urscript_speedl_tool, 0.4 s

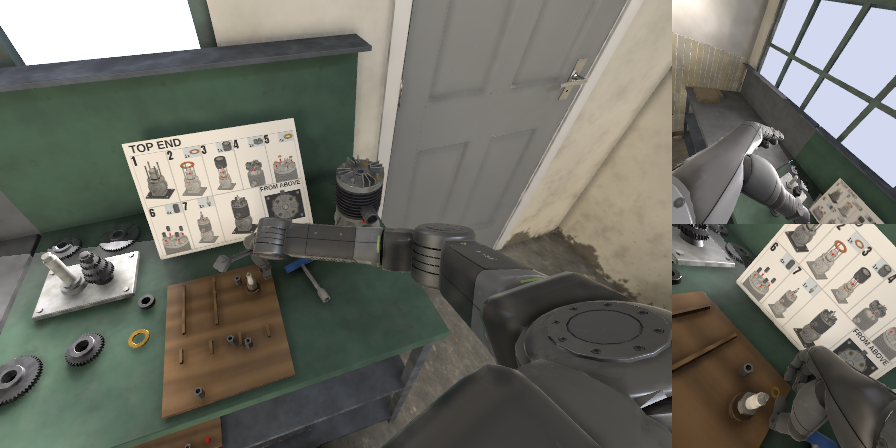R -185 644 484, 0 100 0, -54 0 84, 14, tips 18 26 107, 17 67 108, 7 43 74, -10 40 66, -21 39 59. L -454 42 -33, 7 43 90, 100 3 -9, 96, tips 15 12 123, 21 -106 124, 4 -106 125, -13 -107 122, -28 -104 102. Base. Head -34 45. Camera 1474, 0 71 70, 100 0 0

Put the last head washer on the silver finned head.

speedl(in_tool([0.002, 0.003, 0.022, 0.00, 0.00, 0.00]), a=5) # right
rq_move(216) # right
set_thumb([0.000, 0.000, 0.000]) # right
set_index([0.000, 0.000, 0.000]) # right
set_middle([0.000, 0.000, 0.000]) # right
set_ring([0.000, 0.000, 0.000]) # right
set_little([0.000, 0.000, 0.000]) # right
speedl(in_tool([0.000, 0.000, 0.000, 0.00, 0.00, 0.00]), a=5) # left
rq_move(0) # left
set_thumb([0.000, 0.000, 0.000]) # left
set_index([0.000, 0.000, 0.000]) # left
set_middle([0.000, 0.000, 0.000]) # left
set_ring([0.000, 0.000, 0.000]) # left
set_little([0.000, 0.000, 0.000]) # left
set_base([0.000, 0.000, 0.000])
set_head([0.00, 0.00])
